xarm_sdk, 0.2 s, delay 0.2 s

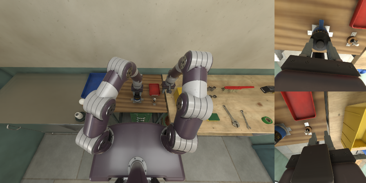R 452 -249 141, 0 1 -100, 1 -100 -1, 28. L 446 -1 111, -1 1 -100, -12 -99 0, 47. Base. Head 0 57. Camera 13 -1 830, 54 0 -84, 0 -100 0
right.set_servo_cartesian([451.7, -249.1, 141.2, -179.7, 0.3, 0.6])
right.set_gripper_position(253)
left.set_servo_cartesian([445.7, -0.5, 110.9, -179.8, 0.4, -6.6])
left.set_gripper_position(427)
base.move(0.0, 0.0, 0.0)
head.move(0.1, 57.3)

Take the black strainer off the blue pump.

right.set_servo_cartesian([451.8, -249.2, 141.1, -179.7, 0.3, 0.6])
left.set_servo_cartesian([445.9, -0.7, 116.8, -179.7, 0.1, -6.6])
left.set_gripper_position(143)
